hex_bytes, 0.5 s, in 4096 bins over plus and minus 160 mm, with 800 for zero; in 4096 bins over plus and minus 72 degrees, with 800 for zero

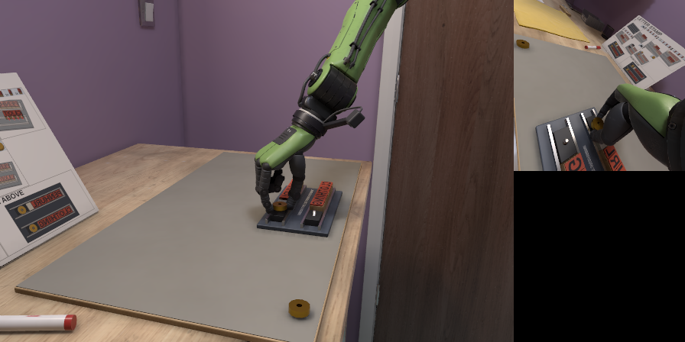R 41 277 710, 0 100 1, -93 1 -36, 12, tips 15 28 125, 15 66 126, 6 44 74, -10 40 66. Base. Camera 320, 0 29 96, 100 0 0

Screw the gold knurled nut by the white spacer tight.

7FE80780B80380FA97FFF80D87D7DA81A7807D08027FC7C28008017C7800800800
